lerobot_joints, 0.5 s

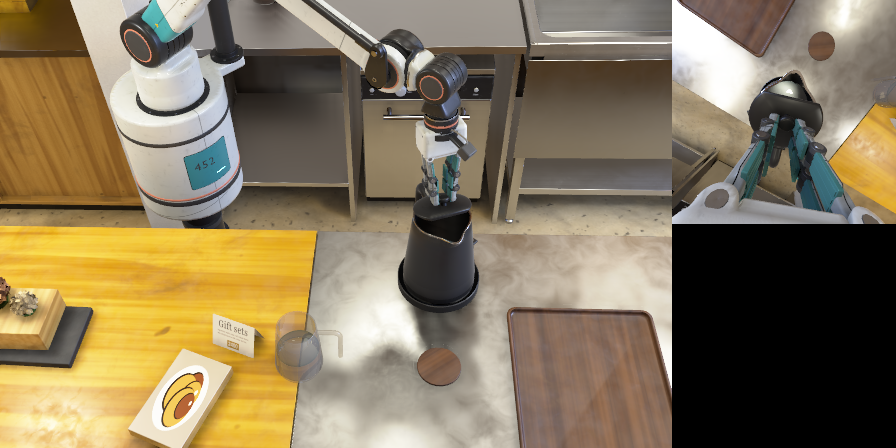R joints -15 45 113 -3 85 40, 784 182 272, 9 -4 -100, -42 -91 0, 23. Torso joints 268. Camera 1486 -618 1305, -55 41 -73, 65 76 -6
{"j1.pos": -14.6, "j2.pos": 45.2, "j3.pos": 112.7, "j4.pos": -3.2, "j5.pos": 85.4, "j6.pos": 39.7, "grip.pos": 19, "t1.pos": 267.5}

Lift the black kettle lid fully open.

{"j1.pos": -20.1, "j2.pos": 34.7, "j3.pos": 118.3, "j4.pos": -11.4, "j5.pos": 78.2, "j6.pos": 46.3, "grip.pos": 12, "t1.pos": 267.4}
